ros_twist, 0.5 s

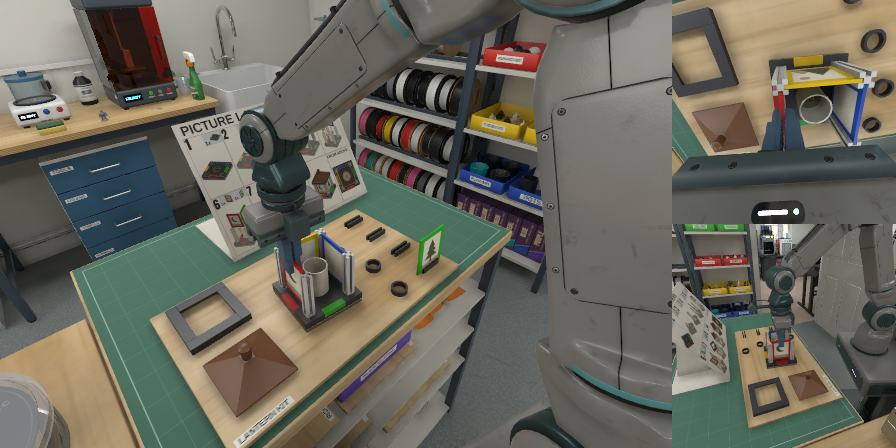R 477 125 112, -1 0 -100, 19 -98 0, 3. Camera 49 236 492, 75 -34 -57, -43 -90 -2

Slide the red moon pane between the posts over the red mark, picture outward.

twist: {linear: {x: -0.001, y: -0.001, z: -0.010}, angular: {x: 0.00, y: 0.00, z: 0.00}}
gripper: {position: 0.019}
